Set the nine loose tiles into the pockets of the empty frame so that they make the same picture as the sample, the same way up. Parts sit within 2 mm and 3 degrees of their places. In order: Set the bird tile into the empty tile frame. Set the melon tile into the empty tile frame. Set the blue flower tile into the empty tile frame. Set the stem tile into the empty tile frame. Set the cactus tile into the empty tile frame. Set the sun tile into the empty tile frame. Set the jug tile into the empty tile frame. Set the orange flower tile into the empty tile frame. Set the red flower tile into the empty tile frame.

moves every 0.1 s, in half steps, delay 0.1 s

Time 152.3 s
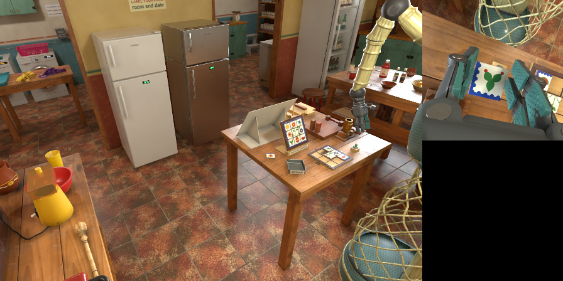C533 R731712600526591468425498433051e724541597

R457496469498436501500e485496474
R456498470498436501500e485500477
R453500469498436501500e486502478
R454500466500436500500e487504480
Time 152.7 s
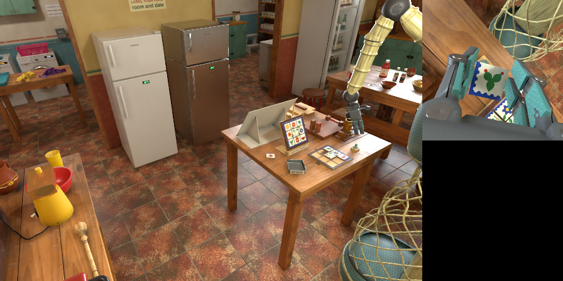C533 R720712593539591485471497404051e721541591

R455500468500436500500e488506486
R456500470500436500500e489508492
R456500470500436500500e490510499
R453500469500436500500e491514505
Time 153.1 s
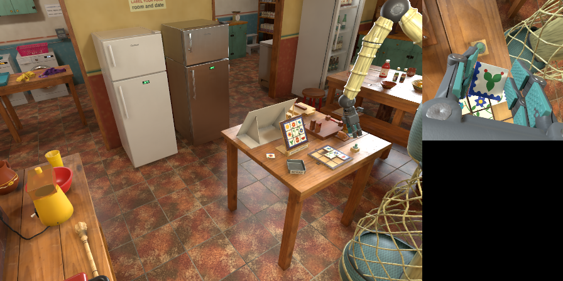C533 R710712586542591505519497402051e718543589

R453502469499436498500e492520514
R454508471500436500500e490528524
R457512472500436500500e490536531
R458516473500436500500e488544536
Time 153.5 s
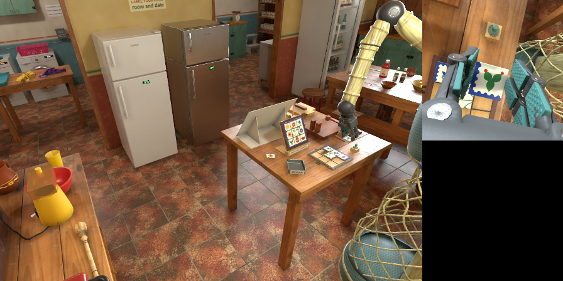C533 R701713581537590522557496418051e716549594

R458520473500436500500e488556544
R458524473500434500500e487566551
R459528472502434499500e487576555
R460530474502436499500e488584557
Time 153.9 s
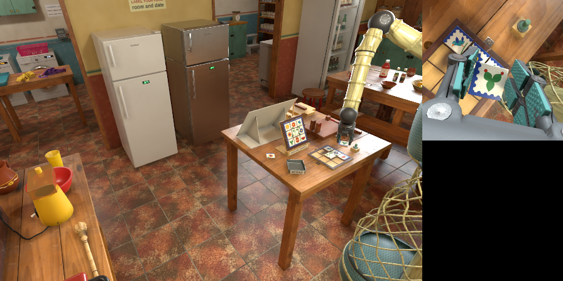C533 R691719574521590538592495460051e713563605

R460532474500436500500e488578544
R459532472500434500500e489572534
R459530472503434501500e484558512
R459530472503436501500e487560518
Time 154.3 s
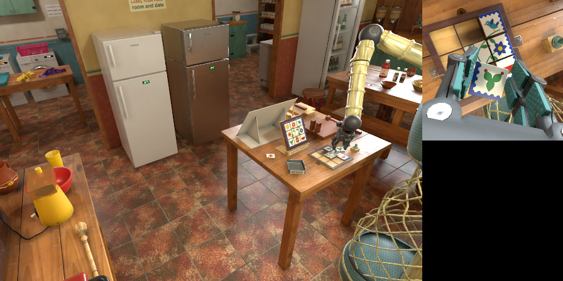C533 R681726568501590544600495507051e711578612

R461530471500436500500e488550511
R465536474500440500500e492556514
R469540478500446500500e493554513
R481542486500464500500e490546503
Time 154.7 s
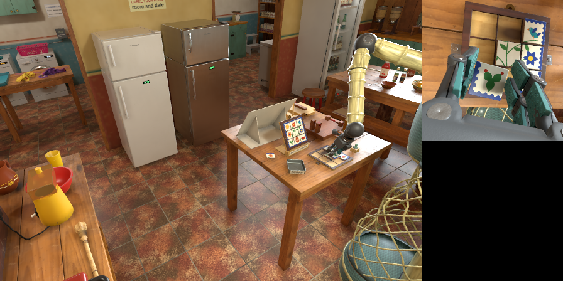C533 R674732563485590542590495544051e708590615

R493542495500484500500e488536500
R501530497500494500500e491524496
Re497508499
hold
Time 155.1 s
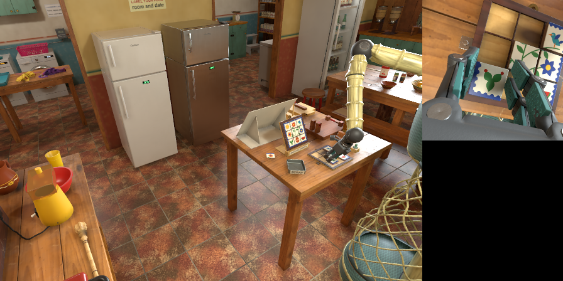C533 R673738563481590540586495551051e707595614

hold
hold
hold
R500508500501500497500e501516506
R502516499e504532516
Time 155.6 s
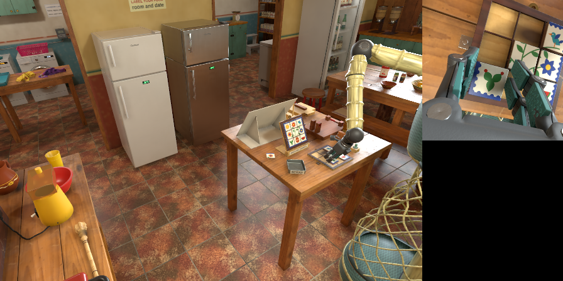C533 R673739563482590541586494551051e707596615

R500516500e507538521
R498512501e508536518
R500508500e506520515
R502506499
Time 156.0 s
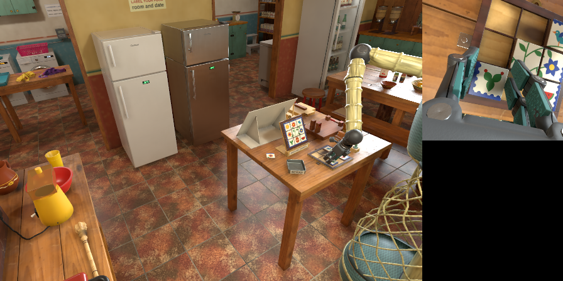C533 R673742563483590541586494551051e708603619

hold
R501502497
R498500497
R498500497498500501500
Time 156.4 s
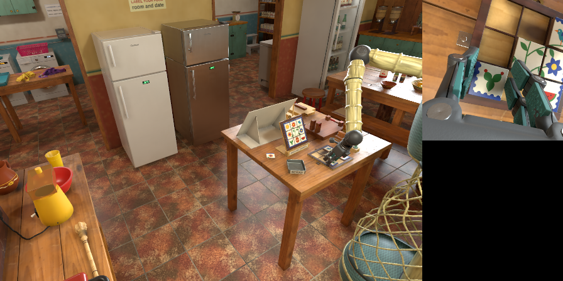C533 R673742562482590541586494551051e708603618

R500502500494500501500
R501504502490500503500
R502504503489500504500
R500504504490500503500
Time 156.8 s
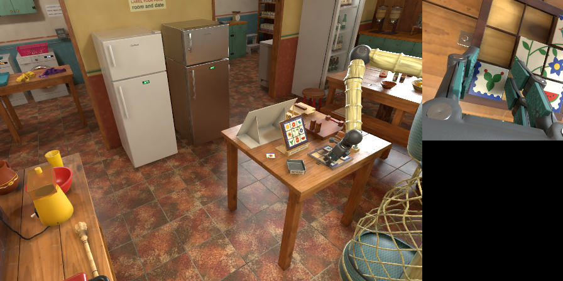C533 R673743562481591536586498551051e711604622

R499502503
hold
hold
R500500500500500500515
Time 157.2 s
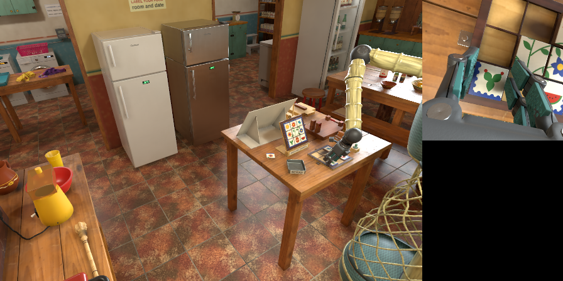C533 R673743563480592533586500551051e712604624

R500500500500500500509
hold
R500500500
hold
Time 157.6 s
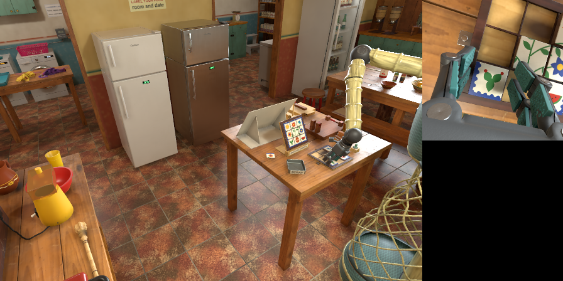C533 R673743563480592533586500551060e712604624

hold
R501490502
R501470502e511478508
R507448517500492500500e528452521
R518434545500482500500e553426537
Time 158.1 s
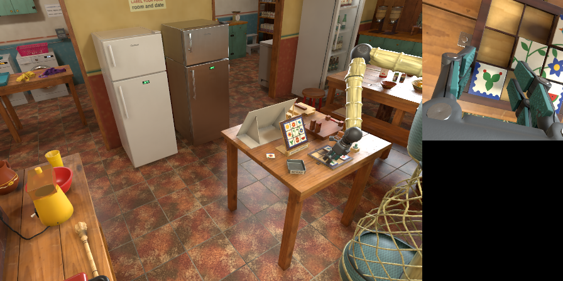C533 R673739563480592533586500551060e715599626

R525428573498474501500e577408551
R533430587498468501500e596406556
R534432593500466500500e606406555
R533436592500466500500
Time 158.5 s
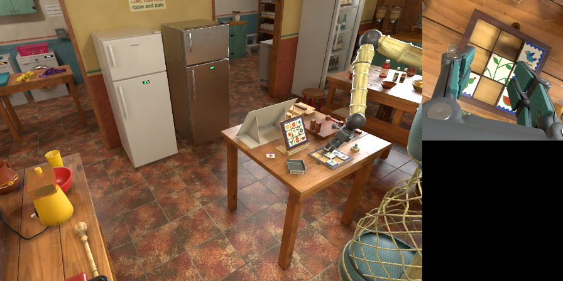C533 R679724579473592528573501568060e734579637

R529438596500466500500
R524444601503466498500
R519456608507468496506
R511468613509468495500
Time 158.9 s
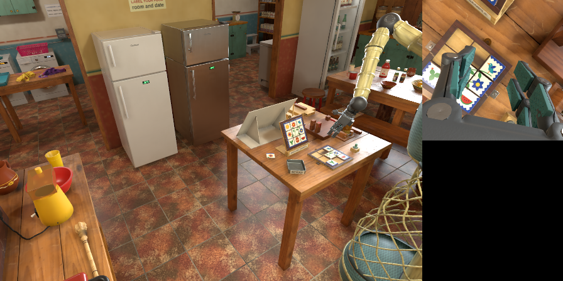C533 R686711604467592521551499586060e756560641

R501480616512470493510e536440482
R496488619516472491500e509452475
R493496619516474491505e490464469
R490498618514474492500e482470469
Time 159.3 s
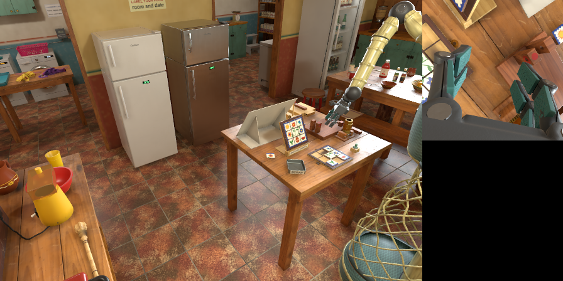C533 R686708626467592522533489594073e760549637

R490498618511472491500e475476468
R490498620508470493500e472482470
R490500618507470496500e464492472
R490500618505468497500e459502475
